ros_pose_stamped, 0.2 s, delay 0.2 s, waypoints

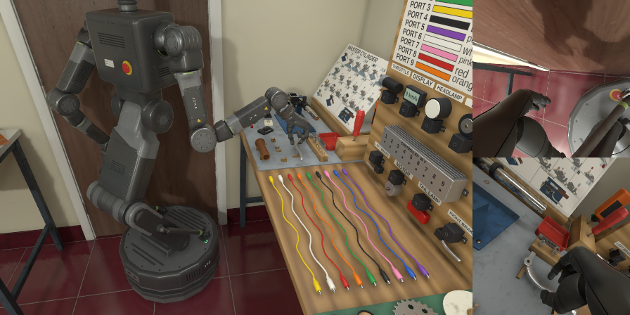R 283 -542 872, 0 1 -100, 69 -73 0, 10, tips 15 29 125, 15 64 125, 7 44 74, -10 40 66, -21 39 59. L -70 258 531, -11 -55 -83, 5 -84 54, 96, tips 15 12 123, 21 -106 124, 4 -106 125, -13 -107 122, -28 -104 102. Base. Camera -747 -974 1484, 69 49 -54, 58 -82 0
right_pose: {position: {x: 0.2833, y: -0.5423, z: 0.8721}, orientation: {x: -0.930, y: -0.368, z: -0.001, w: 0.002}}
right_gripper: {position: 0.0096}
right_thumb: {thumb_x: 0.0152, thumb_y: 0.0294, thumb_z: 0.1246}
right_index: {index_x: 0.0151, index_y: 0.0644, index_z: 0.1249}
right_middle: {middle_x: 0.0066, middle_y: 0.0437, middle_z: 0.0743}
right_ring: {ring_x: -0.0097, ring_y: 0.0405, ring_z: 0.0659}
right_little: {little_x: -0.0213, little_y: 0.0392, little_z: 0.0595}
left_pose: {position: {x: -0.0703, y: 0.2576, z: 0.5313}, orientation: {x: 0.957, y: 0.009, z: -0.059, w: 0.285}}
left_gripper: {position: 0.0960}
left_thumb: {thumb_x: 0.0151, thumb_y: 0.0120, thumb_z: 0.1231}
left_index: {index_x: 0.0211, index_y: -0.1057, index_z: 0.1242}
left_middle: {middle_x: 0.0040, middle_y: -0.1062, middle_z: 0.1253}
left_ring: {ring_x: -0.0125, ring_y: -0.1069, ring_z: 0.1215}
left_little: {little_x: -0.0281, little_y: -0.1044, little_z: 0.1022}
base: {forward: 0.0000, left: 0.0000, turn_left: 0.000}

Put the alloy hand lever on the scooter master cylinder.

right_pose: {position: {x: 0.2830, y: -0.5421, z: 0.8472}, orientation: {x: -0.929, y: -0.369, z: -0.001, w: 0.002}}
right_gripper: {position: 0.0101}
right_thumb: {thumb_x: 0.0153, thumb_y: 0.0291, thumb_z: 0.1239}
right_index: {index_x: 0.0148, index_y: 0.0644, index_z: 0.1249}
right_middle: {middle_x: 0.0065, middle_y: 0.0437, middle_z: 0.0736}
right_ring: {ring_x: -0.0097, ring_y: 0.0405, ring_z: 0.0661}
right_little: {little_x: -0.0214, little_y: 0.0393, little_z: 0.0591}
left_pose: {position: {x: -0.0702, y: 0.2574, z: 0.5314}, orientation: {x: 0.957, y: 0.010, z: -0.059, w: 0.285}}
base: {forward: 0.0003, left: -0.0001, turn_left: 0.000}
